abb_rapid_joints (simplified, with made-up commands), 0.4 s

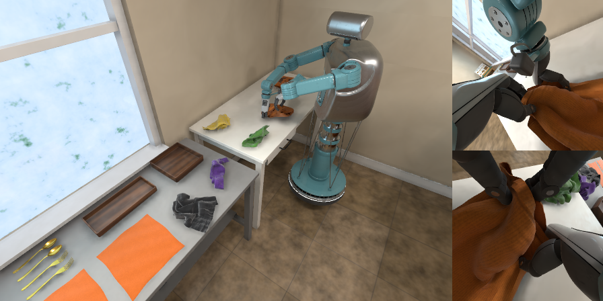R joints 74 6 -93 65 75 -65 -16, 474 -5 824, -10 -42 -90, 21 88 -43, 10, tips 16 37 121, 21 59 123, 4 66 124. L joints 80 7 -106 113 42 -116 140, 391 42 910, 9 7 -99, -82 -55 -12, 1, tips 17 -43 122, 21 -60 126, 4 -58 125. Torso joints 338. Base. Camera 423 1509 1759, 18 -74 -65, -98 -20 -4
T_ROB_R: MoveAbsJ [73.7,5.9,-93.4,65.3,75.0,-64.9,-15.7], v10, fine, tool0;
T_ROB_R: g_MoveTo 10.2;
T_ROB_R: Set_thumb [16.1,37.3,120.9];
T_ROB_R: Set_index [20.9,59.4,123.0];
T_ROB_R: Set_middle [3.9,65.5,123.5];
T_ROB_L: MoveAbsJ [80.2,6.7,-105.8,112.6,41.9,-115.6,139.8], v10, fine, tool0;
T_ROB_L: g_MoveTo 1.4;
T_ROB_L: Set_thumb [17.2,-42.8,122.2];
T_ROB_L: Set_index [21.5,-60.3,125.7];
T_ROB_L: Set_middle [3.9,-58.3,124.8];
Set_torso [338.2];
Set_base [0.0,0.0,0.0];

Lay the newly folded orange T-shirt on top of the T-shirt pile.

T_ROB_R: MoveAbsJ [74.4,7.5,-95.2,67.4,75.8,-63.7,-14.8], v30, fine, tool0;
T_ROB_R: g_MoveTo 0.0;
T_ROB_R: Set_thumb [17.4,53.0,115.7];
T_ROB_R: Set_index [20.1,47.4,119.8];
T_ROB_R: Set_middle [4.9,56.5,121.6];
T_ROB_L: g_MoveTo 0.0;
T_ROB_L: Set_thumb [20.9,-75.4,103.3];
T_ROB_L: Set_index [19.3,-32.5,112.4];
T_ROB_L: Set_middle [4.6,-46.3,118.7];
